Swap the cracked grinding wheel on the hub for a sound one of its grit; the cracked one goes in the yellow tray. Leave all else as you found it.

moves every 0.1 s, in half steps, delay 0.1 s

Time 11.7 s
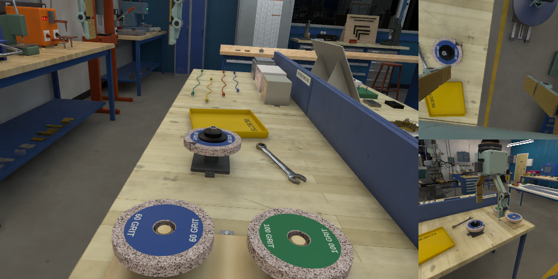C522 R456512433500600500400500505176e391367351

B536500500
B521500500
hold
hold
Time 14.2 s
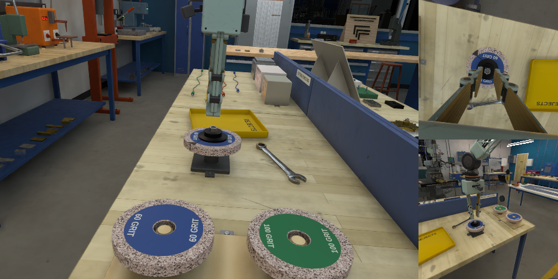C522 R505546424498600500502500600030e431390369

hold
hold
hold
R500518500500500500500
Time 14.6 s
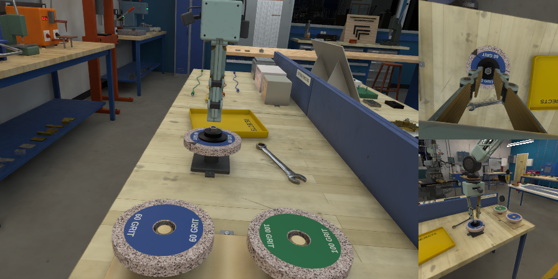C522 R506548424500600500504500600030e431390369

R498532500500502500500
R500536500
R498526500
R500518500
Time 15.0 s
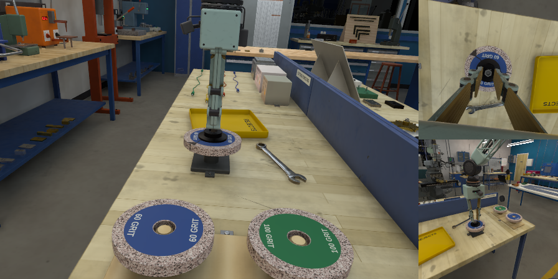C522 R505553424500600500505500600030e433392370

R500514500
R500508500
hold
hold
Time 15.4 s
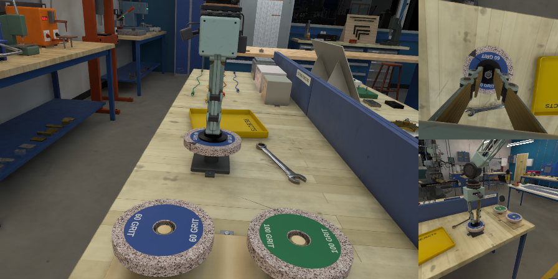C522 R505556424500600500505500600030e434394371

R500504500500500500470
hold
hold
hold
hold
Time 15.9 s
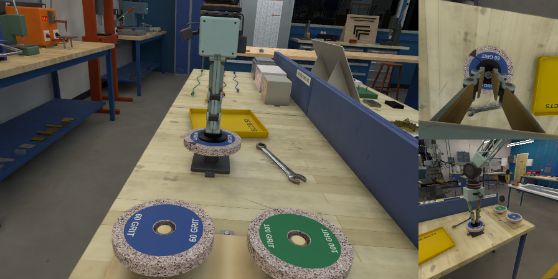C522 R505556424500600500505500600018e434394371

hold
hold
hold
R500502500500494500500
R500500500500486500500
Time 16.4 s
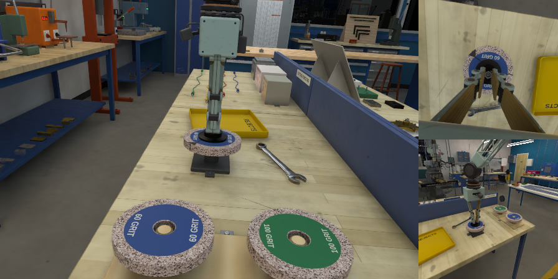C522 R505556424500600500505500600017e434394371

R500500500500474500500
R500500500500464500500
R500500500500452500500
R500500500500446500500
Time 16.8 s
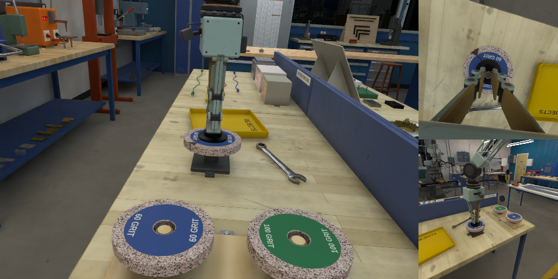C522 R505556424500600500485500599017e434394371

R500500500500462500500
hold
hold
hold
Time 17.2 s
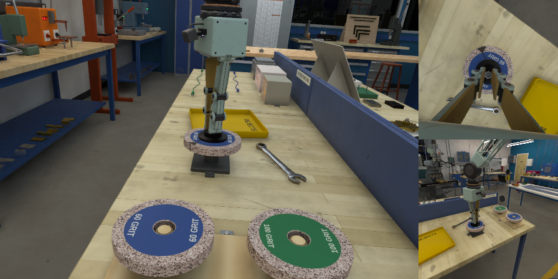C522 R505556424500600500464500593017e434394371

R500500500500466500500
R500500500500430500500
R500500500500416500500
R500500500500418500500
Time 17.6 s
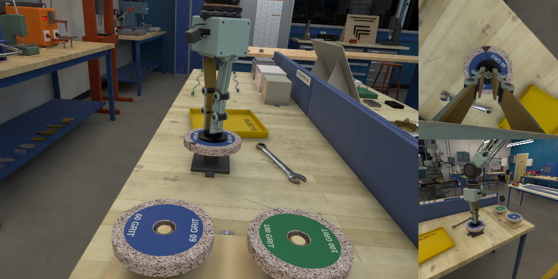C522 R505556424500600500442500582017e434394371

R500500500500418500500
R500500500500418500500
R500500500500418500500
R500500500500418500500
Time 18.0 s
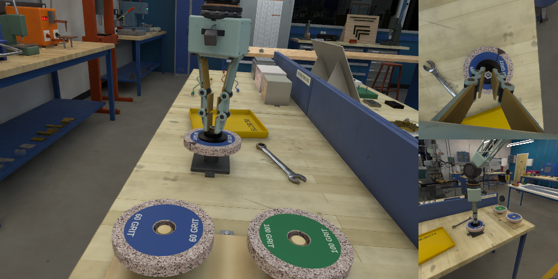C522 R506556424500600500406500534017e434394371

R500500500500418500500
R500500500500418500500
R500500500500416500500
R500500500500416500500
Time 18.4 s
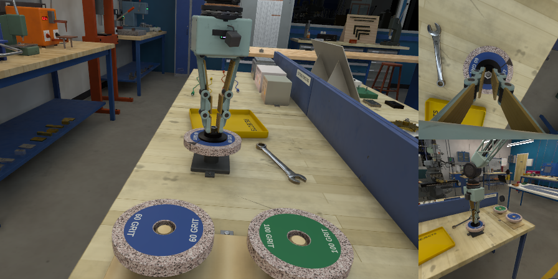C522 R506556424500600500404500473017e434394371

R500500500500418500500
R500500502500418500500
R500500502500418500500
R500500502500418500500
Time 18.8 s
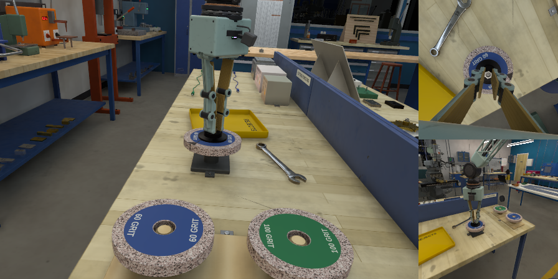C522 R506556424500600500443500418017e434394371

R500500502500418500500
R500500502500418500500
R500500502500418500500
R500500502500420500500
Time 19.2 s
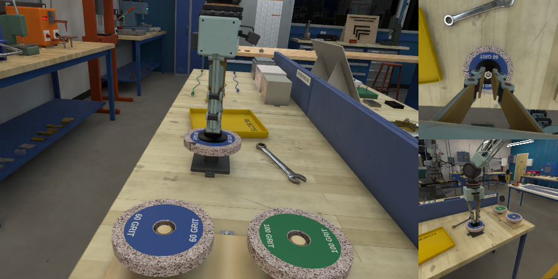C522 R506556424500600500493500400017e434394371

R500500502500434500500
R500500502500452500500
R500500502500472500500
hold
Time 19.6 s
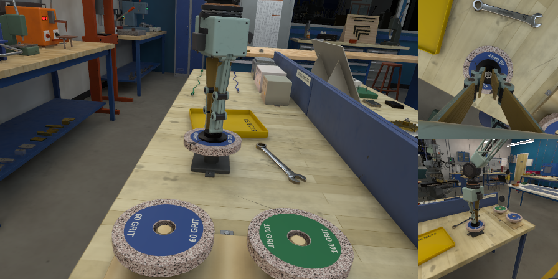C522 R506556424500600500540500409017e434394371

hold
R500500500500502500510
hold
hold
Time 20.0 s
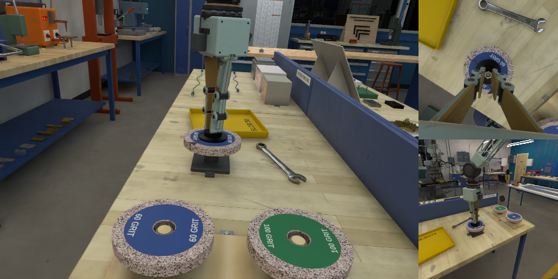C522 R506556424500600500545500411019e434394371

hold
R500500500500502500500
R500500500500528500500
R500500500500560500500
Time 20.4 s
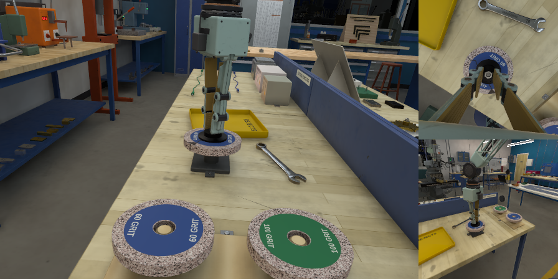C522 R506556424500600500542500409027e434394371

R500500500500580500500
R500500500500584500500
R500500500500582500500
R500500500500582500500
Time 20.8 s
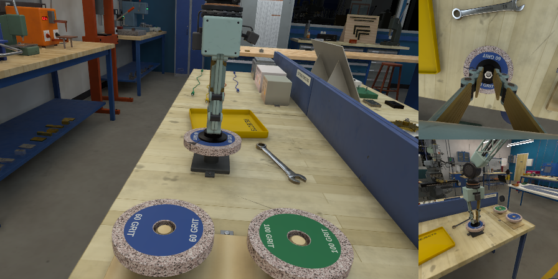C522 R506556424500600500486500401027e434394371

R500500500500584500500
R500500500500584500500
R500500500500582500500
R500500500500582500500
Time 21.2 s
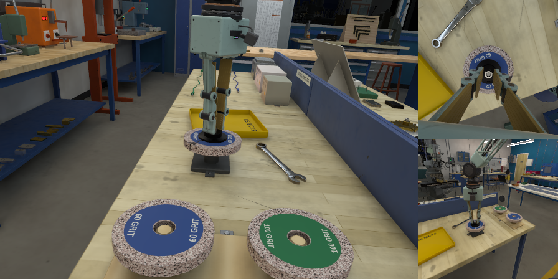C522 R506556424500600500437500422027e434394371

R500500500500582500500
R500500500500584500500
R500500500500584500500
R500500500500582500500
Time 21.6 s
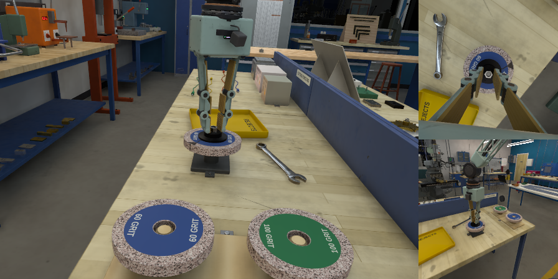C522 R506556424500600500404500473027e434394371

R500500500500582500500
R500498500500582500500
R500498500500582500500
R500500500500584500500
